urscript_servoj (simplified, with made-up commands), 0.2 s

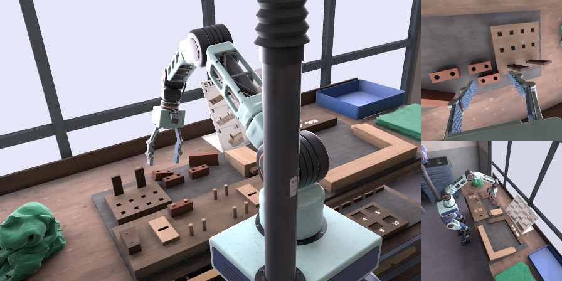R joints 6 54 -4 68 21 62 -18, 649 -10 105, -1 27 -96, 1 96 27, 90. Torso joints 376. Base. Camera -449 490 731, 76 -49 -43, -56 -82 -7
servoj([0.0985, 0.9490, -0.0669, 1.1855, 0.3638, 1.0822, -0.3164])
rq_move(89)
set_torso([0.376])
set_base([0.000, 0.000, 0.0000])

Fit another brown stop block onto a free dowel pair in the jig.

servoj([0.1258, 1.0107, -0.0423, 1.1386, 0.3964, 1.0725, -0.3313])
